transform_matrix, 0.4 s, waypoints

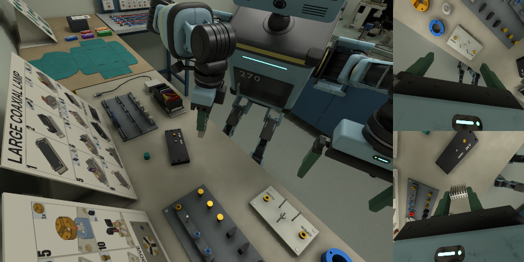R 556 -42 1000, 1 -1 -100, -96 -27 -1, 39. L 618 273 1048, 0 0 -100, 0 -100 0, 110. Base. Camera 912 133 1349, -63 -34 -70, -52 85 6
right matrix: 0.267 -0.964 0.014 0.556 -0.964 -0.267 -0.008 -0.042 0.012 -0.012 -1.000 1.000; gripper: 0.039
left matrix: 1.000 0.002 0.001 0.618 0.002 -1.000 0.005 0.273 0.001 -0.005 -1.000 1.048; gripper: 0.110
base: 0.000 0.000 0.000

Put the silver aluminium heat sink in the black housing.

right matrix: -0.018 -1.000 0.005 0.483 -1.000 0.018 -0.010 -0.165 0.009 -0.005 -1.000 1.002; gripper: 0.029
left matrix: 1.000 0.002 0.001 0.617 0.002 -1.000 0.005 0.273 0.001 -0.004 -1.000 1.049
